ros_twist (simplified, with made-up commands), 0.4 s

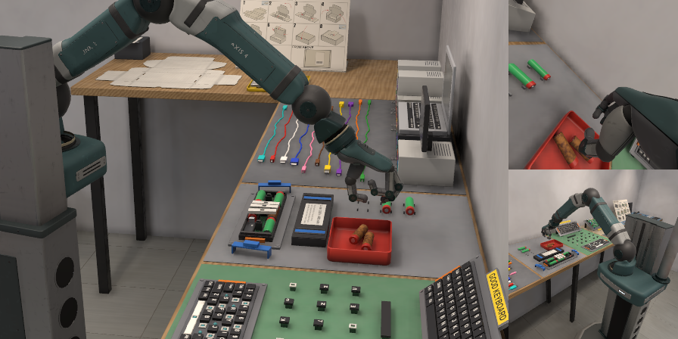R 160 -689 78, -4 -8 -100, 20 -98 7, 13, tips 18 27 106, 18 66 108, 6 44 71. Base. Camera -1256 -999 681, 87 35 -35, 37 -93 0

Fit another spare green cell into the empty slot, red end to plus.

twist: {linear: {x: 0.240, y: 0.012, z: -0.001}, angular: {x: 0.15, y: -0.20, z: 0.05}}
gripper: {position: 0.013}
thumb: {thumb_x: 0.000, thumb_y: 0.000, thumb_z: 0.000}
index: {index_x: 0.000, index_y: 0.000, index_z: 0.000}
middle: {middle_x: 0.000, middle_y: -0.003, middle_z: 0.003}
cmd_vel: {linear: {x: 0.000, y: 0.000}, angular: {z: 0.000}}
